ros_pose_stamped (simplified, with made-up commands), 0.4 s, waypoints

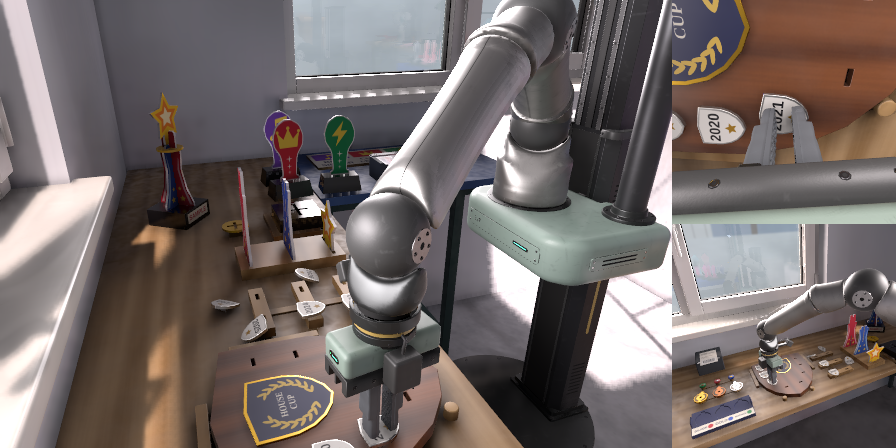R 550 411 35, 1 1 -100, -99 -16 -1, 14. Camera 717 773 444, -28 -87 -40, -95 31 -1
pose: {position: {x: 0.5498, y: 0.4107, z: 0.0351}, orientation: {x: -0.761, y: 0.649, z: -0.001, w: 0.004}}
gripper: {position: 0.0135}

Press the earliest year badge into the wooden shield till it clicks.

pose: {position: {x: 0.5486, y: 0.4101, z: 0.0250}, orientation: {x: -0.761, y: 0.649, z: 0.000, w: 0.000}}
